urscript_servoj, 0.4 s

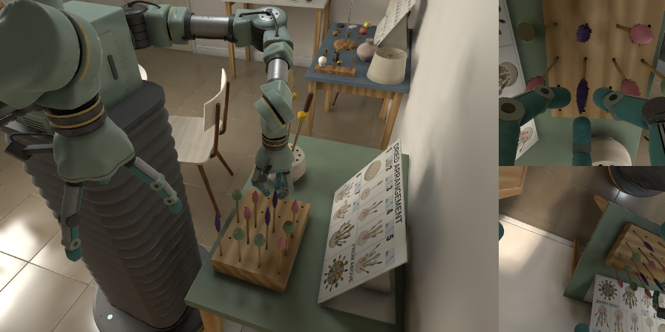R joints 118 53 -92 108 -115 130 100, 431 -283 497, 0 0 -100, 0 100 0, 142, tips 0 -82 147, 71 41 147, -71 41 147. L joints 91 24 -107 93 -116 84 -97, 521 89 228, 3 -3 -100, -80 -60 -1, 24, tips 0 20 146, 18 -10 146, -18 -10 146. Torso joints 482. Base. Camera 761 -485 862, -36 66 -66, 89 45 -4
servoj([2.0554, 0.9260, -1.6108, 1.8768, -2.0077, 2.2760, 1.7401]) # right
rq_move(0) # right
set_thumb([0.000, -0.082, 0.147]) # right
set_index([0.071, 0.041, 0.147]) # right
set_middle([-0.071, 0.041, 0.147]) # right
servoj([1.5885, 0.4136, -1.8633, 1.6284, -2.0218, 1.4727, -1.7008]) # left
rq_move(211) # left
set_thumb([0.000, 0.020, 0.146]) # left
set_index([0.018, -0.010, 0.146]) # left
set_middle([-0.018, -0.010, 0.146]) # left
set_torso([0.482])
set_base([0.000, 0.000, 0.0000])

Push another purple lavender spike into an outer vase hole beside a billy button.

servoj([2.0557, 0.9264, -1.6105, 1.8779, -2.0075, 2.2762, 1.7406]) # right
servoj([1.5304, 0.4015, -1.8798, 1.5978, -2.0550, 1.4247, -1.6836]) # left
rq_move(223) # left
set_thumb([0.000, 0.018, 0.147]) # left
set_index([0.016, -0.009, 0.147]) # left
set_middle([-0.016, -0.009, 0.147]) # left
